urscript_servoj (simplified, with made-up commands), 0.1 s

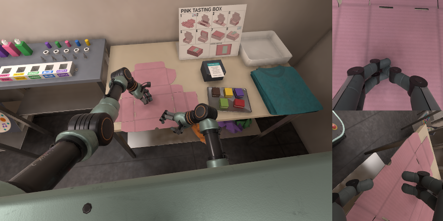R joints -7 -8 101 32 -82 -58, 424 -52 49, 20 63 -75, 50 59 63, 45, tips 0 -32 130, 12 30 130, -12 30 130. L joints 43 -10 32 19 -73 1, 603 27 22, 1 -44 -90, -100 0 -1, 0, tips 0 -1 142, 12 -3 145, -12 -2 143. Torso joints 803. Base. Camera 117 -9 747, 49 -6 -87, -13 -99 0
right: servoj([-0.1305, -0.1353, 1.7704, 0.5617, -1.4340, -1.0186])
right: rq_move(164)
right: set_thumb([0.000, -0.032, 0.130])
right: set_index([0.012, 0.030, 0.130])
right: set_middle([-0.012, 0.030, 0.130])
left: servoj([0.7486, -0.1791, 0.5563, 0.3334, -1.2655, 0.0190])
left: rq_move(255)
left: set_thumb([0.000, -0.001, 0.142])
left: set_index([0.012, -0.003, 0.145])
left: set_middle([-0.012, -0.002, 0.143])
set_torso([0.803])
set_base([0.000, 0.000, 0.0000])

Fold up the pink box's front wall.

right: servoj([-0.1280, -0.1356, 1.7693, 0.5610, -1.4358, -1.0171])
right: rq_move(163)
right: set_index([0.012, 0.030, 0.131])
right: set_middle([-0.012, 0.030, 0.131])
left: servoj([0.7626, -0.1752, 0.5018, 0.3411, -1.2353, 0.0071])
left: rq_move(254)
left: set_thumb([0.000, -0.022, 0.128])
left: set_index([0.012, 0.015, 0.135])
left: set_middle([-0.012, 0.015, 0.135])
set_base([0.000, 0.000, 0.0001])
